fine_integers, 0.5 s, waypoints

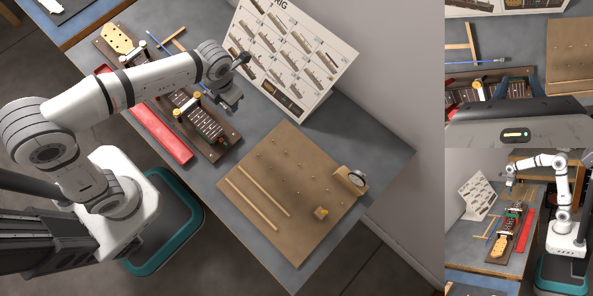R 520 -94 155, 13 -9 -99, 1 -100 9, 43. Camera 251 -363 891, 20 23 -95, 72 -70 -2
51985,-9406,15484,30431,270,2007,4265

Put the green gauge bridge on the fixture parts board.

46121,10808,14619,31259,21,349,4265
